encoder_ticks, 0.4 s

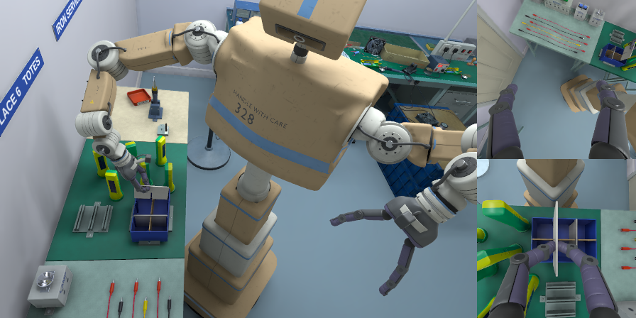R joints 57 54 -89 92 -64 7 83, 264 -293 177, -24 38 -89, 78 63 5, 0, tips 0 -7 145, 0 6 146. L joints 31 116 9 144 -60 33 -136, 279 338 566, 42 -27 -87, -44 -90 7, 126, tips 0 75 146, 0 -74 147. Torso joints 736. Base. Camera 669 205 1076, -61 -27 -74, -56 81 17
2700,2666,1036,3097,1321,2131,2996,0,0,-7,145,0,6,146,2397,3363,2152,3683,1362,2425,504,126,0,75,146,0,-74,147,736,0,0,2048

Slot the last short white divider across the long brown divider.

2680,2660,1033,3069,1348,2138,2966,0,0,16,131,0,-28,122,2397,3363,2152,3683,1362,2425,504,126,0,75,146,0,-74,147,736,0,0,2048
